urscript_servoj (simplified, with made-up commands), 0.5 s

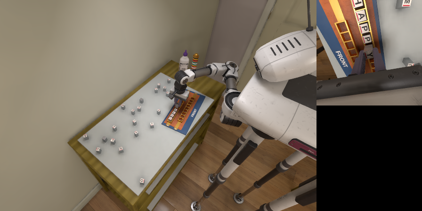R joints 68 91 -77 136 100 -99 -31, 566 -1 85, 0 0 -100, 98 18 0, 19. Torso joints 687. Base. Camera 191 680 967, 40 -51 -76, -78 -63 1
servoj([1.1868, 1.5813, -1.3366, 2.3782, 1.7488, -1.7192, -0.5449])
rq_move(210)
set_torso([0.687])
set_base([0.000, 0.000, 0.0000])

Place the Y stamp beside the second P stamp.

servoj([1.1951, 1.5479, -1.4001, 2.3910, 1.6809, -1.6987, -0.5475])
rq_move(254)
set_base([0.000, 0.000, -0.0001])
